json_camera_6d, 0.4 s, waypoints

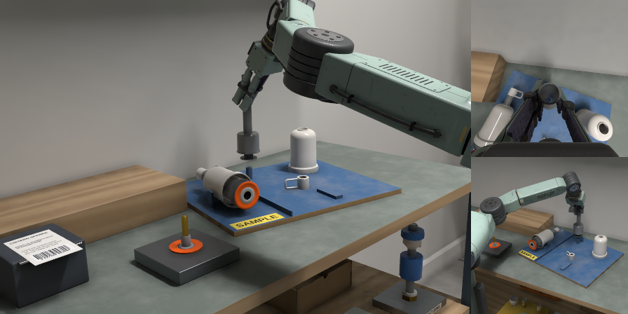R 25 -137 1326, -41 71 57, 64 -22 73, 19. Camera 421, -4 -97 -26
{"arm": {"position": [0.025, -0.137, 1.326], "rotation": [-0.649, -0.666, 0.367, 0.642, -0.222, 0.734], "gripper": 0.019}}

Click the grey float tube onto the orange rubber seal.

{"arm": {"position": [-0.007, -0.170, 1.204], "rotation": [-0.699, -0.649, 0.301, 0.560, -0.235, 0.794], "gripper": 0.000}}
